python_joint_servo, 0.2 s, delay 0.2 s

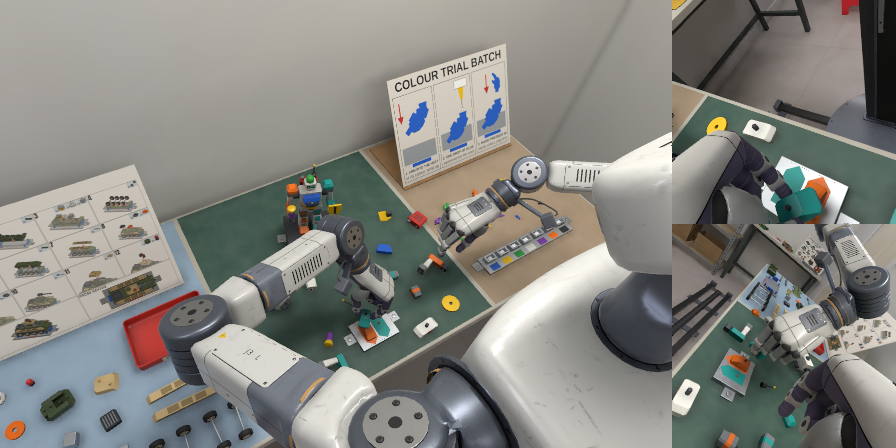R joints 34 71 -61 114 116 -44 -72, 386 -198 152, 2 26 -97, 8 96 26, 23, tips 15 20 124, 15 73 126, 7 43 74, -10 40 66, -21 39 60. L joints 61 24 -91 93 91 -71 -57, 376 21 75, -5 23 -97, 59 79 16, 7, tips 15 -33 124, 15 -65 125, 6 -45 63, -10 -43 56, -22 -42 51. Torso joints 805. Base. Camera 40 340 960, 51 -34 -79, -50 -87 5
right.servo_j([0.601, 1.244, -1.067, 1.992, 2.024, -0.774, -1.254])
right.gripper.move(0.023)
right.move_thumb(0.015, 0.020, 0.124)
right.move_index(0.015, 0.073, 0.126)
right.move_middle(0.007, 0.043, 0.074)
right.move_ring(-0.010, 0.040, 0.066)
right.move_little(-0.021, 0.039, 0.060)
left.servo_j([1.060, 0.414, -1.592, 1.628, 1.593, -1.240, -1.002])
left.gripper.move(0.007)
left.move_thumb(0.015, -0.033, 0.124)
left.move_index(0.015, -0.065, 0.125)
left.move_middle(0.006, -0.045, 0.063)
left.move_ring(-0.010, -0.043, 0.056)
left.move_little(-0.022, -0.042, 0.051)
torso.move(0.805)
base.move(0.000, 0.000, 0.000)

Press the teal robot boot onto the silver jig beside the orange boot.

right.move_thumb(0.015, 0.019, 0.124)
right.move_index(0.015, 0.073, 0.125)
right.move_middle(0.007, 0.044, 0.073)
left.servo_j([1.017, 0.441, -1.573, 1.691, 1.474, -1.106, -0.665])
left.gripper.move(0.000)
left.move_thumb(0.017, -0.050, 0.118)
left.move_index(0.018, -0.048, 0.120)
left.move_ring(-0.010, -0.042, 0.056)
left.move_little(-0.021, -0.041, 0.051)
